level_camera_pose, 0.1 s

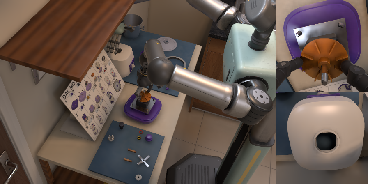R -61 1108 1388, 0 100 0, -32 0 -95, 126, tips 0 -98 129, 23 97 132, 0 96 132, -23 97 132. L 87 1161 1050, 0 100 1, -67 1 -74, 56, tips 0 38 145, 23 -92 137, 0 -36 146, -23 -93 137. Base. Camera 1291, 3 74 67, 100 -5 0
R485777597500600500468500405126t500500500i500500500m500500500r500500500 L522790512500600501433501426056t500500500i500500500m500500500r500500500 B500500500

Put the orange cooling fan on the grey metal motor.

Rt500499500m500500499 L522791512500600501433501425072t500509500i500489492m500492500r500495496
